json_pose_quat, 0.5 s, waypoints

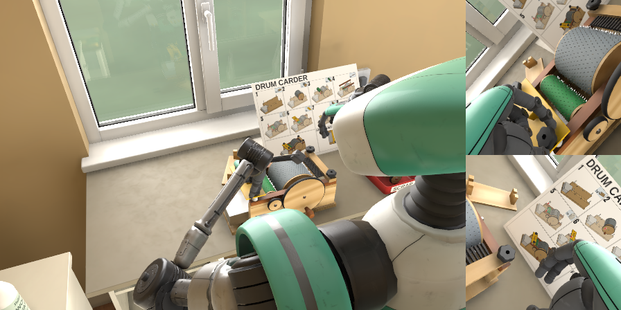R 596 -236 1013, -1 0 -100, 90 44 -1, 36, tips 15 22 125, 24 72 125, 6 73 125, -10 40 66, -21 39 60. L 475 74 991, 0 3 -100, -97 26 1, 6, tips 2 -31 125, 27 -59 125, 7 -44 69, -10 -40 63, -22 -40 57. Base. Camera -215 331 1655, 77 -22 -59, -31 -95 -5
{"right": {"position": [0.596, -0.236, 1.013], "rotation": [0.006, -0.531, -0.847, 0.003], "gripper": 0.036, "thumb": [0.015, 0.022, 0.125], "index": [0.024, 0.072, 0.125], "middle": [0.006, 0.073, 0.125], "ring": [-0.010, 0.040, 0.066], "little": [-0.021, 0.039, 0.060]}, "left": {"position": [0.475, 0.074, 0.991], "rotation": [0.010, -0.608, 0.793, 0.012], "gripper": 0.006, "thumb": [0.002, -0.031, 0.125], "index": [0.027, -0.059, 0.125], "middle": [0.007, -0.044, 0.069], "ring": [-0.010, -0.040, 0.063], "little": [-0.022, -0.040, 0.057]}, "base": [0.000, 0.000, 0.000]}

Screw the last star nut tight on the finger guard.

{"right": {"middle": [0.007, 0.073, 0.125]}, "left": {"position": [0.476, 0.074, 0.990], "gripper": 0.012, "thumb": [0.003, -0.026, 0.125], "index": [0.028, -0.066, 0.125], "little": [-0.021, -0.040, 0.056]}}
